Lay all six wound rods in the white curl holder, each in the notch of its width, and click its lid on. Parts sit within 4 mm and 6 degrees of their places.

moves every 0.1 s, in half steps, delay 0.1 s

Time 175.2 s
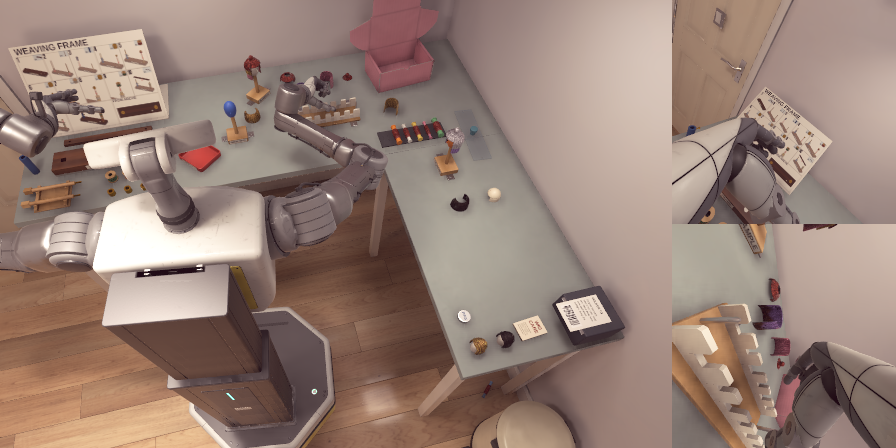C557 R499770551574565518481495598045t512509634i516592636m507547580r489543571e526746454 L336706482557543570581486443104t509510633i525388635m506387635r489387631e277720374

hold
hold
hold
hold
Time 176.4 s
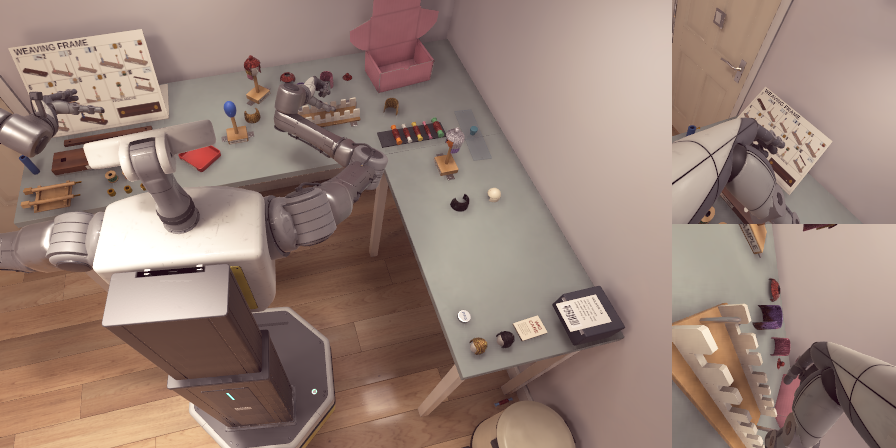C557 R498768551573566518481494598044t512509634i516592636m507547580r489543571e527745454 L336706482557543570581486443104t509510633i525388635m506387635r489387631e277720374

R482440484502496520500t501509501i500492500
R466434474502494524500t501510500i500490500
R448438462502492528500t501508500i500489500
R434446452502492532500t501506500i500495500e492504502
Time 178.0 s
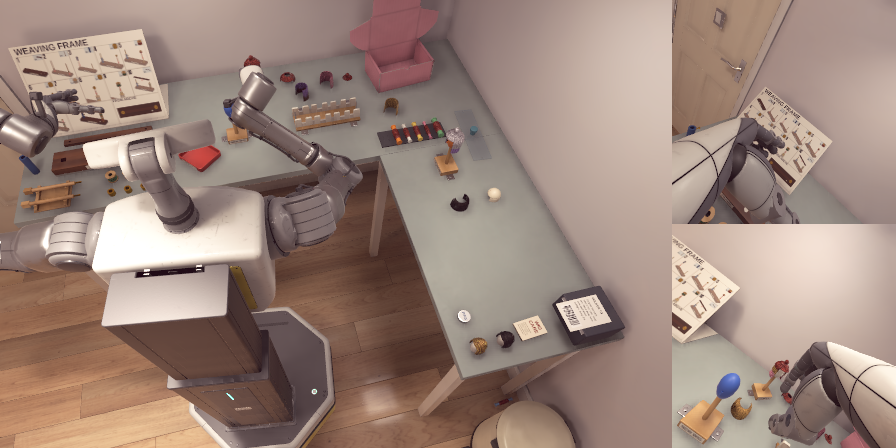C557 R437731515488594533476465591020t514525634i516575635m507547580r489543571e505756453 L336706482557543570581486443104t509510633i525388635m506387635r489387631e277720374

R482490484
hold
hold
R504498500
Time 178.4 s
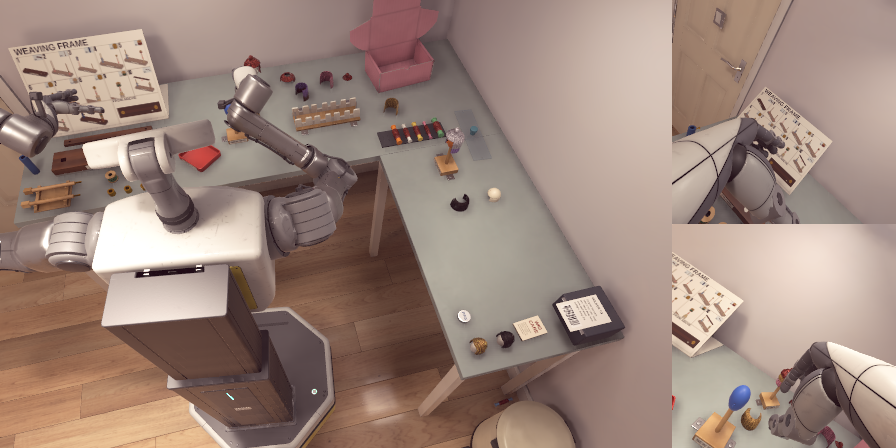C557 R434729513485593533476464590020t514526634i516575635m507547581r489544571e504757453 L336706482557543570581486443104t509510633i525388635m506387635r489387631e277720374

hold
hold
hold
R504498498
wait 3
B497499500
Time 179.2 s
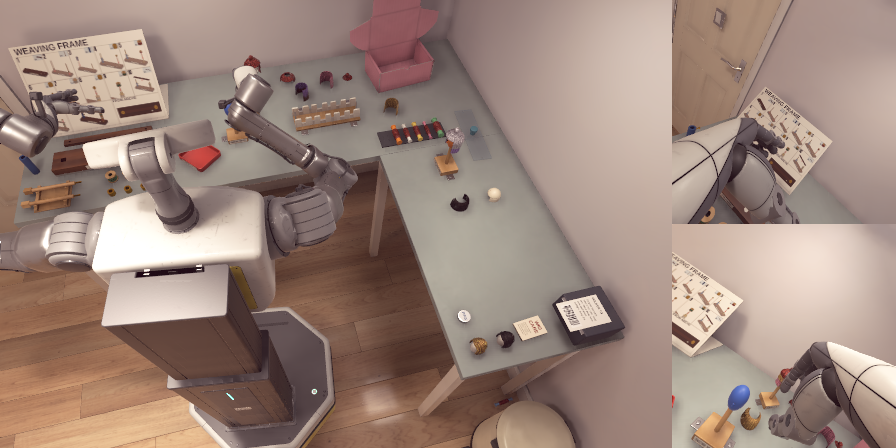C557 R435729513485593533476464590020t514526634i516575635m507547581r489544571e504757453 L336706482557543570581486443104t509510633i525388635m506387635r489387631e277720374

B488496500
R504498496500500502500 B476491501
R506494490 B464487501
B455483501
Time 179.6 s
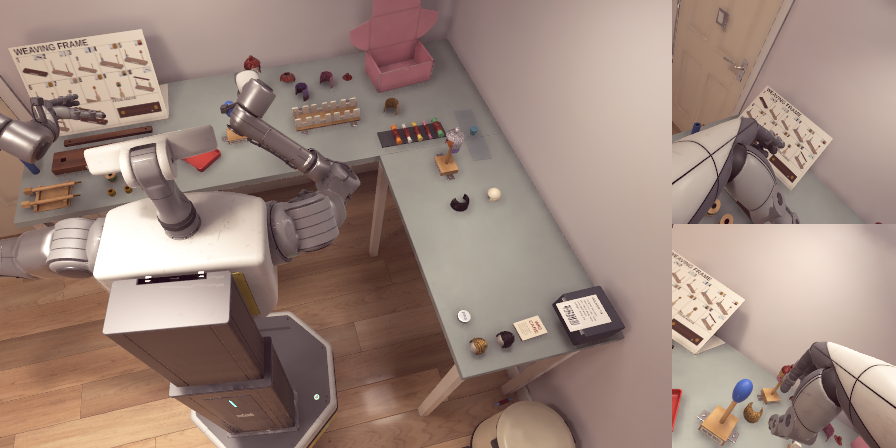C557 R437730507484593533476464590020t514526634i516575635m507547581r489544571e506757448 L338706476557543570581486443104t509510633i525388635m506387635r489387631e279720369

B448481501
B444479502
B442479502
B444480502
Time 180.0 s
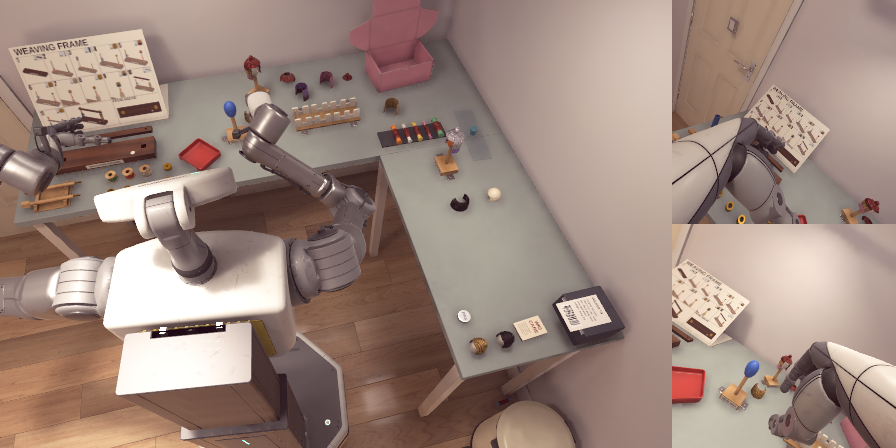C557 R448729483484593533475464590020t514526634i516575635m507547581r489544571e516757427 L349706452556543571581486444104t509510633i525388635m506387635r489387631e289720347

B449481501
B456484501
B465488501
B477492501
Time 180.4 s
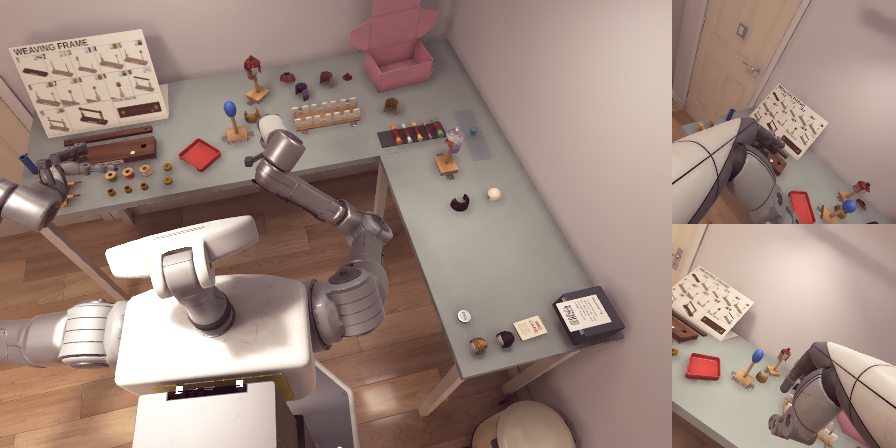C557 R457729461484593533475464590020t514526634i516575635m507547581r489544571e527757402 L359705429556543571582486444104t509510633i525388635m506387635r489387631e301720321

B490496501
hold
hold
hold
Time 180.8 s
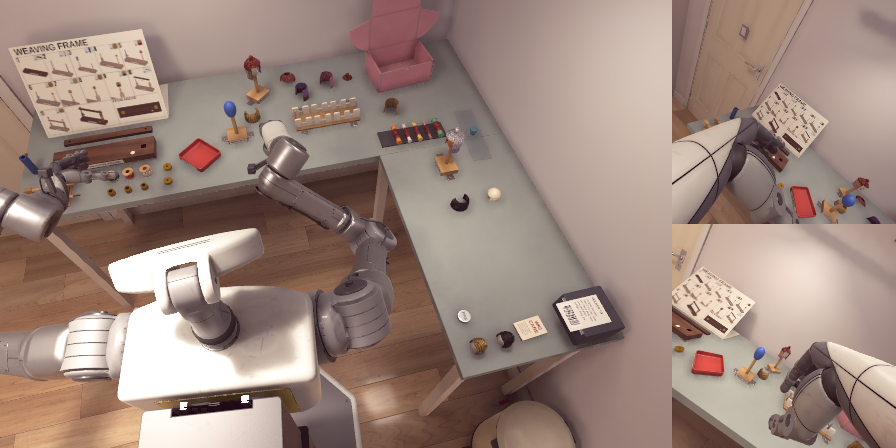C557 R458730459484593533475464590020t514526634i516575635m507547581r489544571e528757399 L359706427556543571582486444104t509510633i525388635m506387635r489387631e302720318

hold
hold
hold
hold
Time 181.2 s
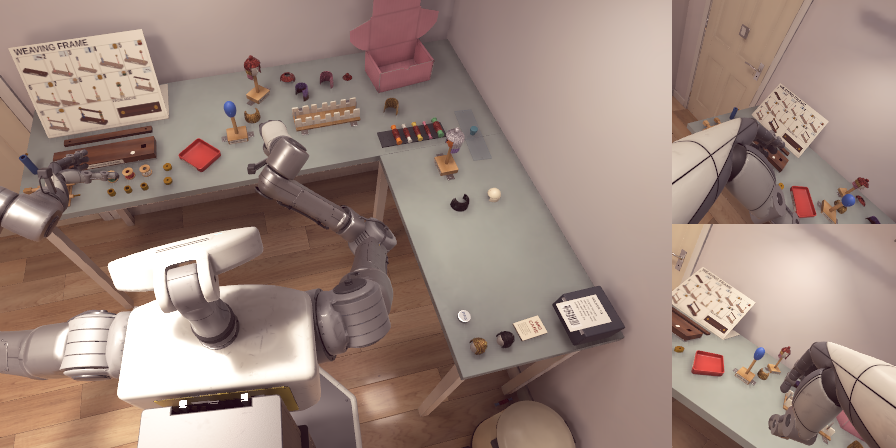C557 R458729459484593533475464590020t514526634i516575635m507547581r489544571e528757400 L360706426556543571582486444104t509510633i525388635m506387635r489387631e302720318

hold
hold
hold
R502500498 L502500496
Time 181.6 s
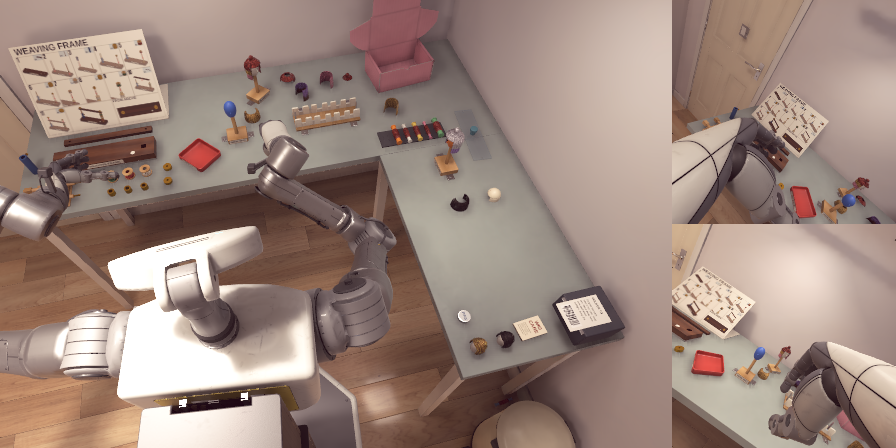C557 R458729459484593533475464590020t514526634i516575635m507547581r489544571e528757400 L359706427556543571582486444104t509510633i525388635m506387635r489387631e302720318

R502506498e500508500 L502506498e500508502
R502514498e500516500 L502512498e500516504
R502520498e500522502 L502518498e500522504
R504524498e500526502 L502524498e500528504
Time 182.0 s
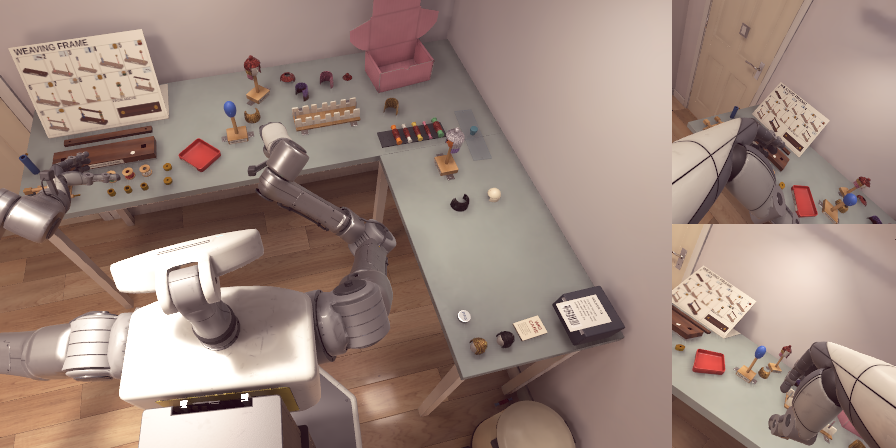C557 R458732459484593533475464590020t514526634i516575635m507547581r489544571e528759399 L359708427556543571582486444104t509510633i525388635m506387635r489387631e302722318

R504530498e498534500 L504530498e500534504
R502538498e498538500 L504536498e500538502
R502544498e500542498 L502542498e500544500
R502548498e502546496 L502548498e502548498
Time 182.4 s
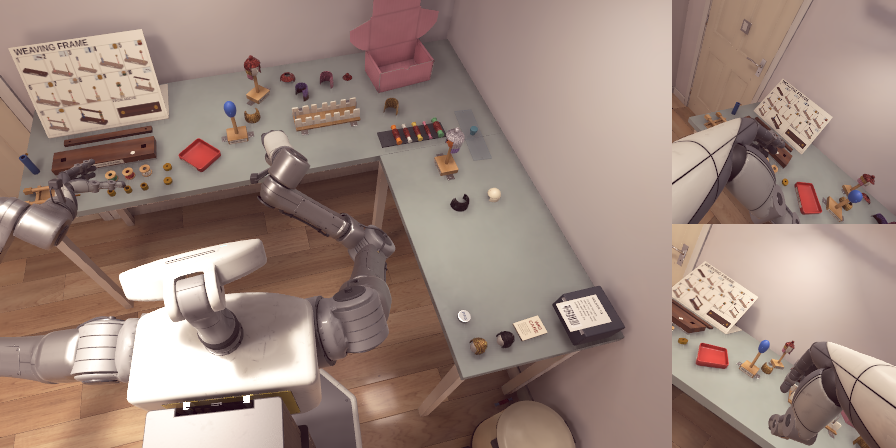C557 R458740459484593533475464590020t514526634i516575635m507547581r489544571e528766399 L359716427556543571582486444104t509510633i525388635m506387635r489387631e302729318

R502548498e502546496 L502548498e502548500
R502544498e500544498 L502544498e500546502
R502542498e500542500 L502542498e500544502
R502540498e498542500 L502540498e500542502
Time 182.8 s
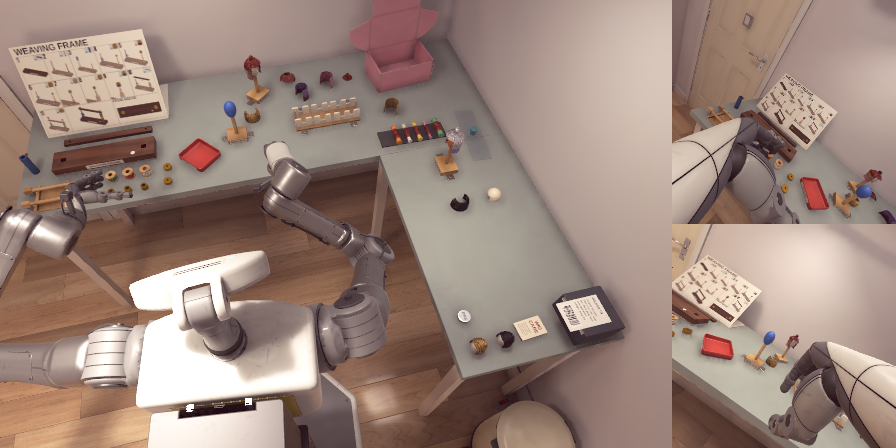C557 R458751459484593533475464590020t514526634i516575635m507547581r489544571e528776398 L359727427556543571582486444104t509510633i525388635m506387635r489387631e302739318

R502538498e498540500 L502538498e500540502
R502534498e498538502 L502534498e500538502
R502536498e500538502 L502536498e500540502
R502540498e500540500 L502540498e500542502
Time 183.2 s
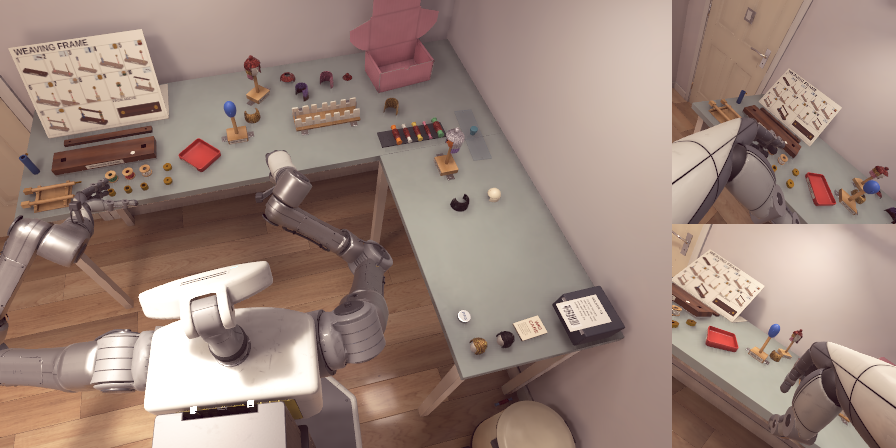C557 R458760459484593533475464590020t514526634i516575635m507547581r489544571e528788399 L359737427556543571582486444104t509510633i525388635m506387635r489387631e302750318

R502540500e500540500 L502538498e500542502
R502536500e498538502 L502534498e500540502
R502538498e500540500 L502538498e500540502
R502540498e500542500 L502540498e500542502
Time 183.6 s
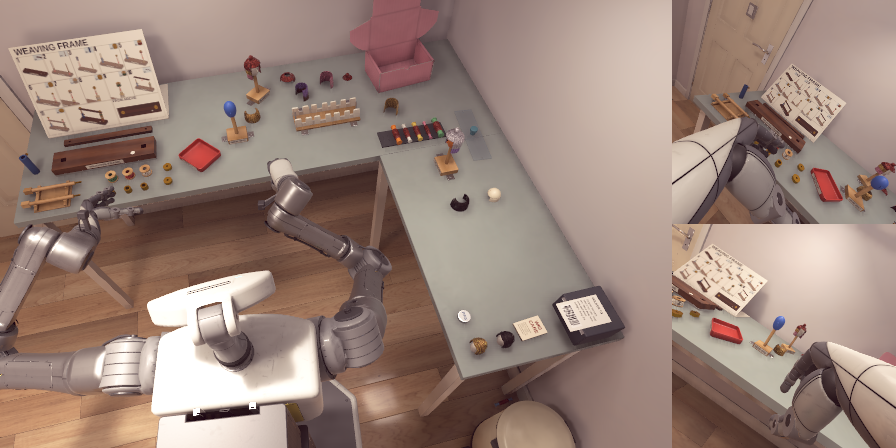C557 R458770459484593533475464590020t514526634i516575635m507547581r489544571e528797399 L359746427556543571582486444104t509510633i525388635m506387635r489387631e302759318

R502538498e498540502 L502538498e500542502
R502540498e500542500 L502538498e500542502
R502540498e500542500 L502538498e500542502
R502538498e498540500 L502538498e500542502
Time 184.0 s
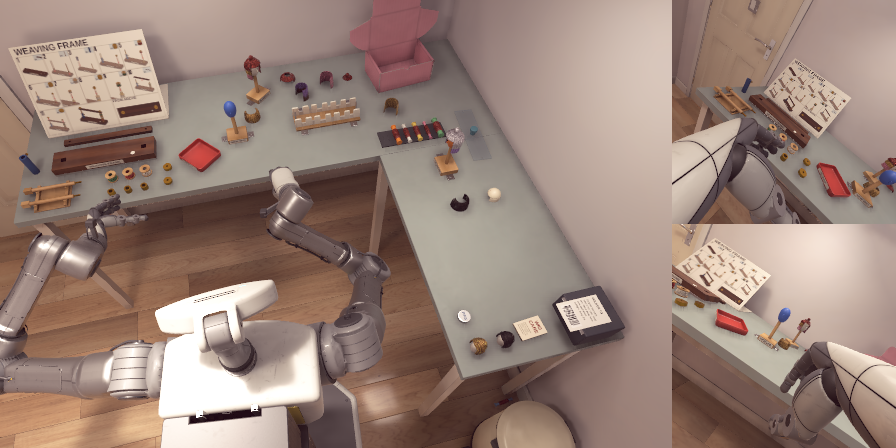C557 R458778459484593533475464590020t514526634i516575635m507547581r489544571e528804399 L359754427556543571582486444104t509510633i525388635m506387635r489387631e302766318

R502536498e498538500 L502536498e500540502
R502536498e500538500 L502536498e500538502
R502538498e500538500 L502536498e500538502
R502538498e500538500 L502536498e500540502
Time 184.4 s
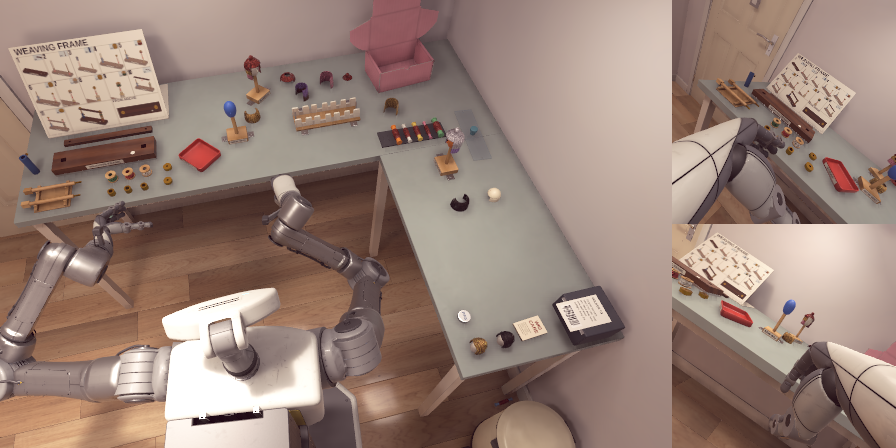C557 R458786459484593533475464590020t514526634i516575635m507547581r489544571e528812399 L359762427556543571582486444104t509510633i525388635m506387635r489387631e302775318

R502536500e500538500 L502536498e500540502
R502536500e498538502 L502536498e500538502
R502538498e500540500 L502538498e500540502
R502538498e500540500 L502538498e500540502
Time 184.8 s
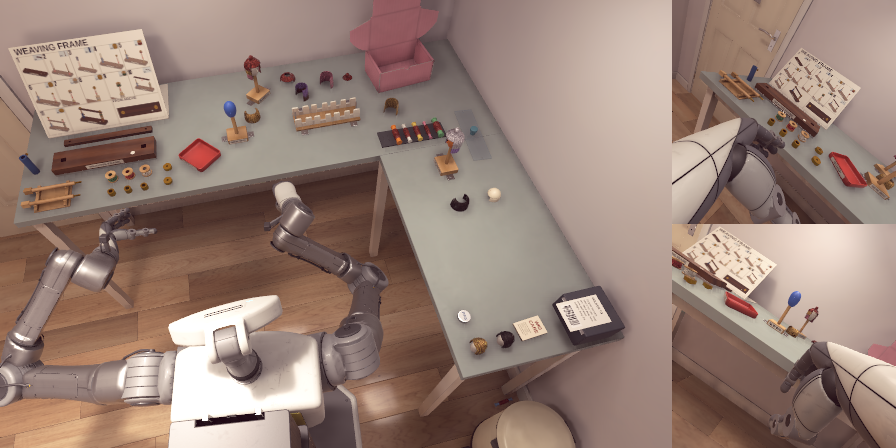C557 R458795459484593533475464590020t514526634i516575635m507547581r489544571e528821399 L359771427556543571582486444104t509510633i525388635m506387635r489387631e302783318

R502538498e500540500 L502538498e500542502
R502540498e500542500 L502540498e500542502
R502540498e498542500 L502538498e500542502
R502538498e498540500 L502538498e500542502
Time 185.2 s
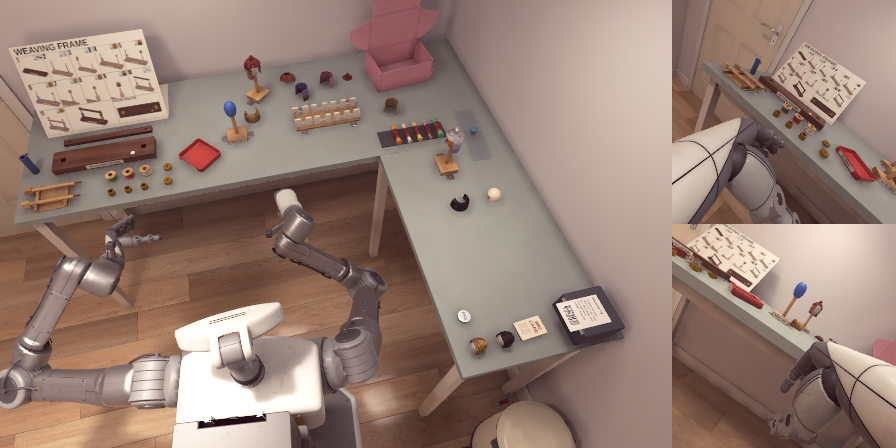C557 R458805459484593533475464590020t514526634i516575635m507547581r489544571e528832399 L359781427556543571582486444104t509510633i525388635m506387635r489387631e302795318

R502536500e500538502 L502536498e500540502
R502538500e500540500 L502538498e500540502
R502540498e500542500 L502538498e500542502
R500540498e500542500 L502540498e500542502
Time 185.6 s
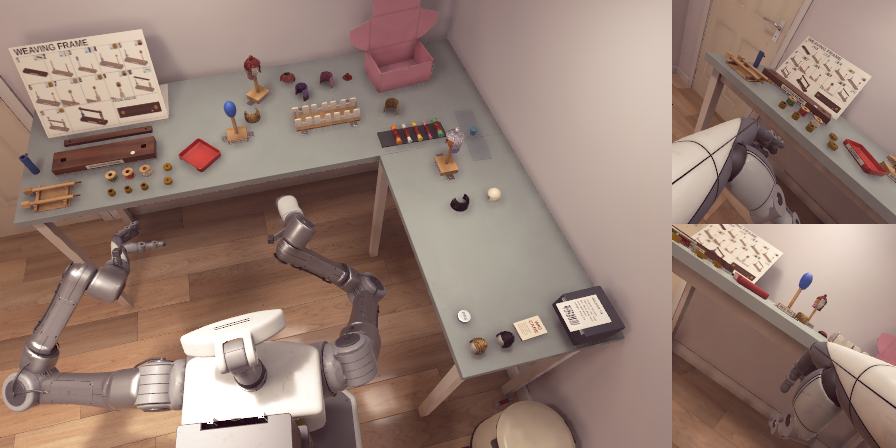C557 R458813459484593533475464590020t514526634i516575635m507547581r489544571e528839399 L360789427556543571582486444104t509510633i525388635m506387635r489387631e302801318

R500542498e500542500 L502542500e500544500
R502540498e500542498 L500540500e500542502
R502538498e500540500 L500536498e500540502
R502534500e498538502 L502532498e500538502
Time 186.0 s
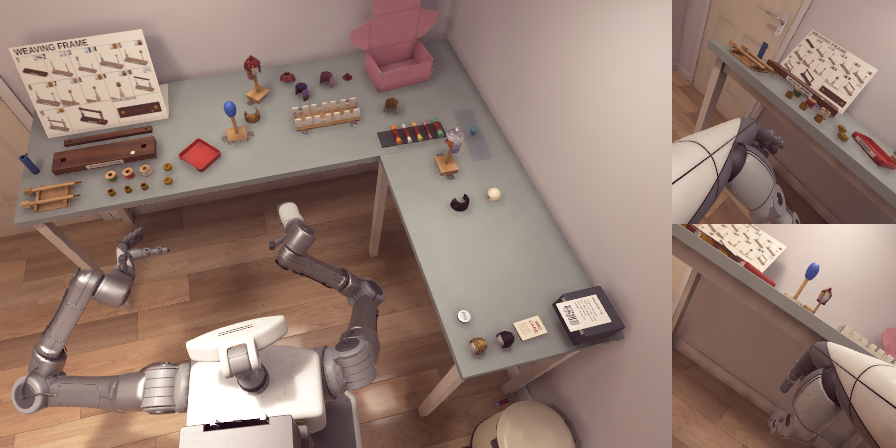C557 R458822459484593533475464590020t514526634i516575635m507547581r489544571e528848399 L359798427556543571582486444104t509510633i525388635m506387635r489387631e302811318

R502530500e498534504 L502530498e498534504
R502524498e496530506 L502524498e498528506
R502516498e498522504 L502516498e500522504
R500510498e500512500 L502508498e500514502
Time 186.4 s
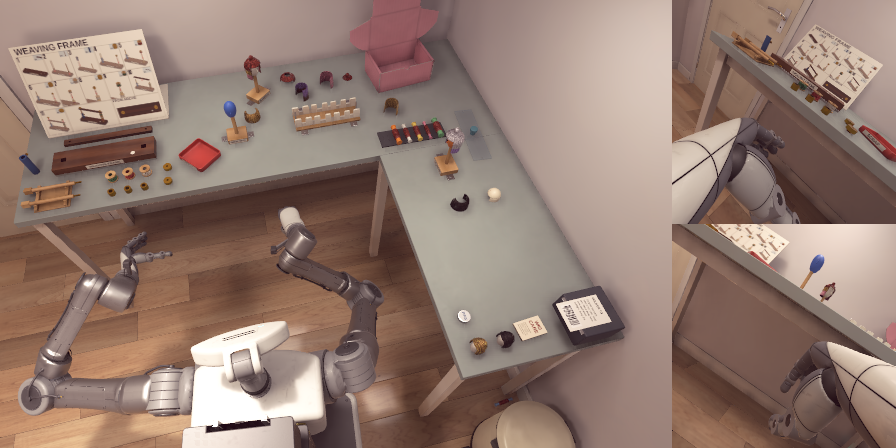C557 R458829459484593533475464590020t514526634i516575635m507547581r489544571e528856399 L359805427556543571582486444104t509510633i525388635m506387635r489387631e302818318

L502504498
hold
R502500500
hold
hold
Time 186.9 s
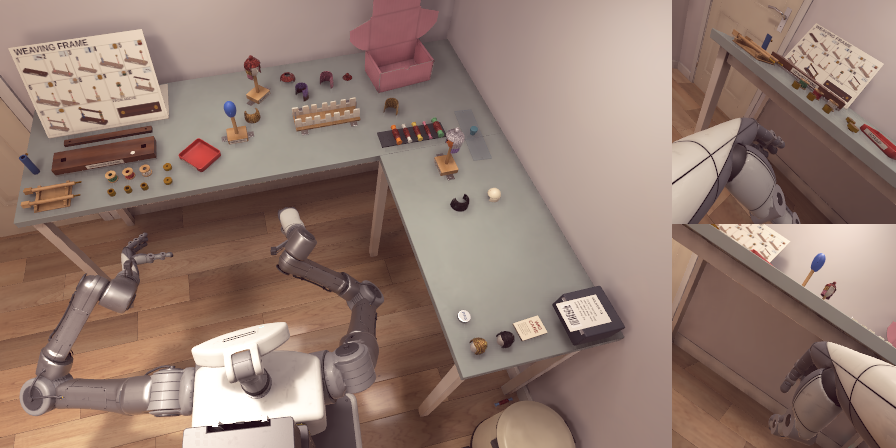C557 R458829459484593533475464590020t514526634i516575635m507547581r489544571e528857400 L359806427556543571582486444104t509510633i525388635m506387635r489387631e302820318

hold
R502504498 L502502498
R502512498e500516500 L502510498e500514502
R502524498e498526502 L502522500e500526504
R500534500e498536502 L500534500e500536502
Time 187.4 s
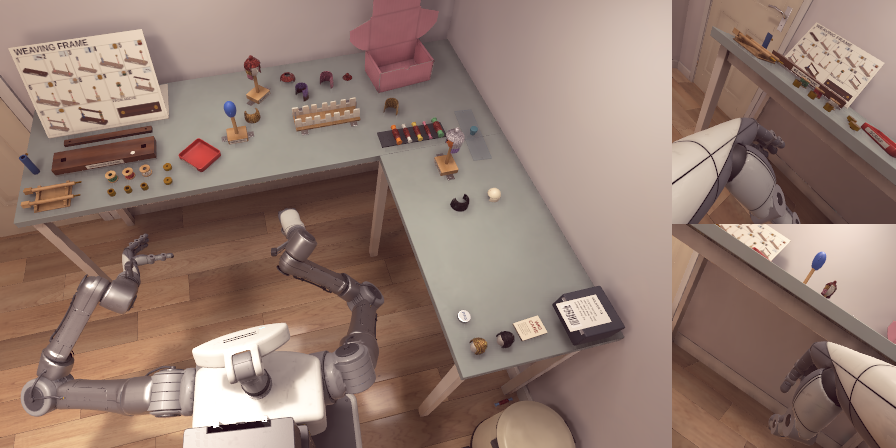C557 R458833459484593533475464590020t514526634i516575635m507547581r489544571e528860399 L360809427556543571582486444104t509510633i525388635m506387635r489387631e302823318

R500540500e500542498 L502540498e500542500
R502550498e502548494 L502550498e502550498
R502548498e502548494 L502548498e502550498
R502542500e500544498 L500542498e500544500
